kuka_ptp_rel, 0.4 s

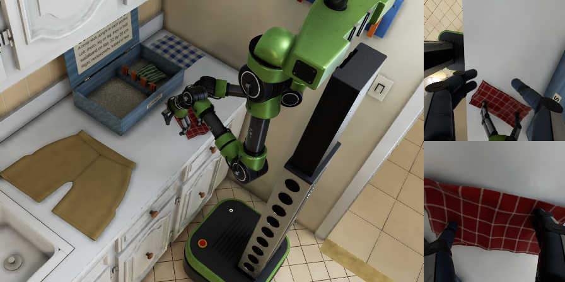R joints -29 0 85 151 56 49, 475 -49 16, 0 0 -100, -99 16 0, 126, tips 0 -74 145, 12 74 146, -12 74 146. L joints -17 -14 117 -14 -66 -158, 419 140 120, -3 -1 -100, 100 7 -3, 59, tips 0 39 145, 12 -37 146, -12 -38 147. Torso joints 817. Base. Camera -259 1169 1539, 28 -58 -77, -79 -59 15

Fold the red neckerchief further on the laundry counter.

R: PTP_REL {A1 0.52, A2 -0.48, A3 0.58, A4 1.47, A5 -1.65, A6 -3.14}
R: SET_thumb({thumb_x 0.0, thumb_y -0.9, thumb_z 0.7})
L: GRIP(59.9)
